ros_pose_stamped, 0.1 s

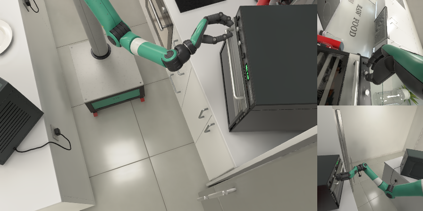R 551 540 365, 29 96 0, -89 27 38, 23, tips 21 36 153, 34 80 155, 10 80 155. Camera 1123 34 1380, -32 12 -94, 32 95 1
pose: {position: {x: 0.5505, y: 0.5398, z: 0.3652}, orientation: {x: -0.304, y: 0.637, z: 0.522, w: 0.478}}
gripper: {position: 0.0234}
thumb: {thumb_x: 0.0211, thumb_y: 0.0361, thumb_z: 0.1532}
index: {index_x: 0.0339, index_y: 0.0800, index_z: 0.1548}
middle: {middle_x: 0.0095, middle_y: 0.0799, middle_z: 0.1548}

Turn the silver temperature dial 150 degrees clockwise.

pose: {position: {x: 0.5547, y: 0.5559, z: 0.3651}, orientation: {x: -0.304, y: 0.637, z: 0.523, w: 0.478}}
gripper: {position: 0.0238}
thumb: {thumb_x: 0.0212, thumb_y: 0.0358, thumb_z: 0.1532}
index: {index_x: 0.0339, index_y: 0.0802, index_z: 0.1551}
middle: {middle_x: 0.0095, middle_y: 0.0800, middle_z: 0.1548}
